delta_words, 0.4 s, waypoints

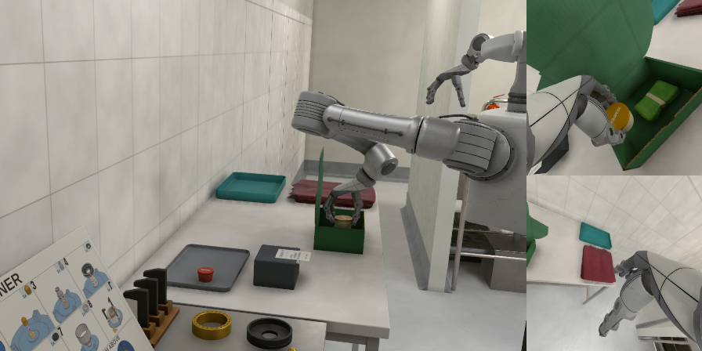R 675 181 2029, 0 100 0, -78 0 63, 104, tips 9 -10 133, 25 112 135, 7 113 135, -11 113 131. L 275 529 1670, 0 100 0, 91 0 -42, 50, tips 13 -17 134, 25 -83 135, 6 -82 135, -11 -77 131. Base. Camera 626, 1 23 97, 100 -4 0

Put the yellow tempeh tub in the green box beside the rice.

R right 0 tipaway 0 L down 54 tipaway 0 close 14t500494500i500504499m500502499 B500500500
